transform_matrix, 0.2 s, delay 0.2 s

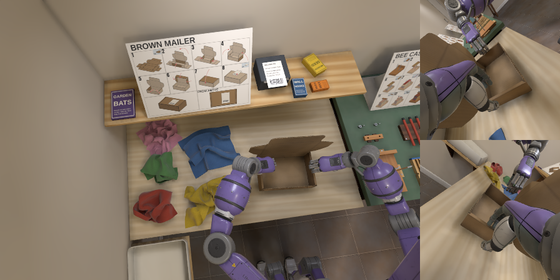R 547 -107 88, 5 2 -100, 7 100 3, 43, tips 15 17 124, 21 75 125, 4 75 124, -13 76 122. L 577 161 121, 14 1 -99, -3 100 0, 44, tips 15 -17 124, 20 -77 125, 4 -76 125, -13 -77 122. Base. Camera 376 407 1216, 32 -3 -95, -13 -99 -1
right matrix: -0.996 0.068 0.048 0.547 0.070 0.997 0.023 -0.107 -0.047 0.027 -0.999 0.088; gripper: 0.043; thumb: 0.015 0.017 0.124; index: 0.021 0.075 0.125; middle: 0.004 0.075 0.124; ring: -0.013 0.076 0.122
left matrix: -0.990 -0.035 0.137 0.577 -0.034 0.999 0.006 0.161 -0.137 0.002 -0.991 0.121; gripper: 0.044; thumb: 0.015 -0.017 0.124; index: 0.020 -0.077 0.125; middle: 0.004 -0.076 0.125; ring: -0.013 -0.077 0.122
base: 0.000 0.000 0.000

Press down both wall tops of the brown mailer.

right matrix: -0.995 0.084 0.049 0.548 0.084 0.996 -0.011 -0.107 -0.050 -0.007 -0.999 0.100; gripper: 0.046; thumb: 0.015 0.018 0.124; index: 0.021 0.078 0.126; middle: 0.004 0.079 0.127
left matrix: -0.990 -0.035 0.136 0.579 -0.034 0.999 0.006 0.160 -0.136 0.002 -0.991 0.121; thumb: 0.015 -0.018 0.124; ring: -0.013 -0.076 0.122
